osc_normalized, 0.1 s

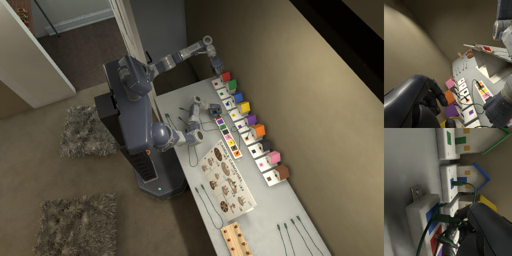R 536 16 41, 21 -65 -73, 95 31 0, 1, tips 17 34 106, 20 56 109, 7 45 63, -10 43 56, -22 41 51. L 579 187 283, 0 -50 -87, -1 87 -50, 12, tips 18 -28 106, 18 -65 107, 7 -44 75, -10 -41 66, -21 -39 59. Base. Camera 79 -742 1607, 14 43 -89, 93 -37 -3

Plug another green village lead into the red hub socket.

[0.004, -0.006, 0.000, -0.122, 0.027, 0.002, 0.99, 0.000, 0.000, 0.000, 0.000, 0.000, 0.000, 0.000, 0.000, 0.000, 0.000, 0.000, 0.000, 0.000, 0.000, 0.000, 0.000, 0.000, 0.000, 0.000, 0.000, 0.000, 0.75, 0.000, 0.000, 0.000, 0.000, 0.000, 0.000, 0.000, 0.000, 0.000, 0.000, 0.000, 0.000, 0.000, 0.000, 0.000, 0.000, 0.000, 0.000]
